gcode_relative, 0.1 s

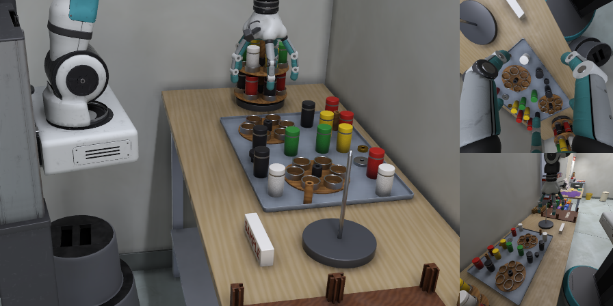R 506 17 331, 0 0 -100, 18 98 0, 138, tips 0 -79 148, 72 -23 149, 44 62 149, -44 62 149, -72 -23 149. Base. Camera -131 -1327 873, 34 82 -46, 93 -37 3

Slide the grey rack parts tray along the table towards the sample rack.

G91 G1 X-2.6 Y15.1 Z-18.1 A0.0 B-0.2 C-1.5 S149.8
